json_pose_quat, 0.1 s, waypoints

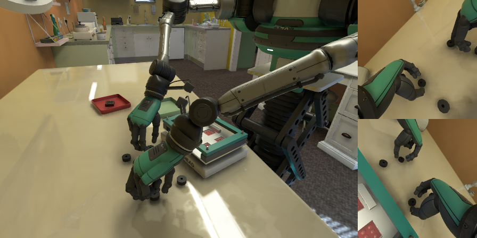R 569 -82 30, 0 0 -100, 92 40 0, 35, tips 15 22 125, 24 72 125, 6 72 126, -10 40 66, -21 39 60. L 643 82 27, -1 0 -100, -93 37 1, 35, tips 15 -22 125, 23 -72 126, 6 -72 125, -10 -40 66, -21 -39 59. Base. Camera 780 372 380, -51 -72 -47, -82 58 1
{"right": {"position": [0.569, -0.082, 0.030], "rotation": [0.001, -0.547, -0.837, -0.001], "gripper": 0.035, "thumb": [0.015, 0.022, 0.125], "index": [0.024, 0.072, 0.125], "middle": [0.006, 0.072, 0.126], "ring": [-0.010, 0.040, 0.066], "little": [-0.021, 0.039, 0.060]}, "left": {"position": [0.643, 0.082, 0.027], "rotation": [0.003, 0.559, -0.829, -0.002], "gripper": 0.035, "thumb": [0.015, -0.022, 0.125], "index": [0.023, -0.072, 0.126], "middle": [0.006, -0.072, 0.125], "ring": [-0.010, -0.040, 0.066], "little": [-0.021, -0.039, 0.059]}, "base": [0.000, 0.000, 0.000]}

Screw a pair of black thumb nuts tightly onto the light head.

{"right": {"position": [0.568, -0.082, 0.018], "rotation": [0.001, -0.548, -0.836, 0.000], "gripper": 0.034, "index": [0.023, 0.072, 0.126], "little": [-0.021, 0.039, 0.059]}, "left": {"position": [0.642, 0.082, 0.018], "rotation": [0.003, 0.560, -0.828, -0.003], "middle": [0.006, -0.072, 0.126]}}
